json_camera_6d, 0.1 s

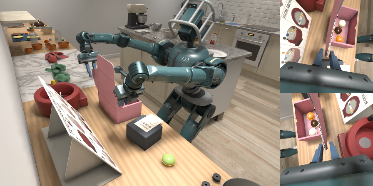R -262 -104 1041, 24 97 7, -83 24 -51, 22. L -72 41 801, -32 53 78, 83 -24 50, 22. Base. Camera 1476, 4 -87 -49
{"right": {"position": [-0.262, -0.104, 1.041], "rotation": [0.508, -0.062, -0.859, -0.827, 0.241, -0.507], "gripper": 0.022}, "left": {"position": [-0.072, 0.041, 0.801], "rotation": [-0.451, -0.812, 0.369, 0.834, -0.236, 0.500], "gripper": 0.022}, "base": [0.000, 0.000, 0.000]}

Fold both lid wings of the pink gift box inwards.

{"right": {"position": [-0.262, -0.104, 1.041], "rotation": [0.508, -0.063, -0.859, -0.828, 0.241, -0.507], "gripper": 0.002}, "left": {"position": [-0.072, 0.041, 0.801], "rotation": [-0.451, -0.813, 0.369, 0.833, -0.236, 0.500], "gripper": 0.001}, "base": [0.000, 0.000, 0.000]}
